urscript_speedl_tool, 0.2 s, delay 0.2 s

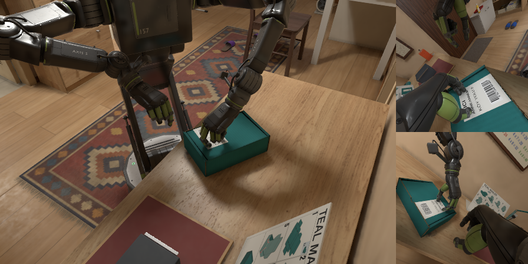R -122 592 719, 22 96 -16, 78 -27 -56, 16, tips 15 25 125, 15 69 126, 7 43 74, -10 40 66, -22 39 59. L 36 662 706, -1 100 0, 86 0 50, 37, tips 16 -20 125, 24 -72 126, 6 -71 125, -10 -40 66, -22 -39 60. Base. Camera 752, -2 67 75, 100 3 0

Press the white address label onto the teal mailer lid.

speedl(in_tool([-0.001, 0.002, 0.003, 0.00, 0.00, 0.00]), a=5) # right
rq_move(213) # right
set_thumb([0.000, 0.000, 0.000]) # right
set_index([0.000, 0.000, 0.000]) # right
set_middle([0.000, 0.000, 0.000]) # right
set_ring([0.000, 0.000, 0.000]) # right
set_little([0.000, 0.000, 0.000]) # right
speedl(in_tool([-0.003, -0.002, -0.005, 0.00, 0.00, 0.00]), a=5) # left
rq_move(159) # left
set_thumb([0.000, 0.000, 0.000]) # left
set_index([0.000, 0.000, 0.000]) # left
set_middle([0.000, 0.000, 0.000]) # left
set_ring([0.000, 0.000, 0.000]) # left
set_little([0.000, 0.000, 0.000]) # left
set_base([0.000, 0.000, 0.00])
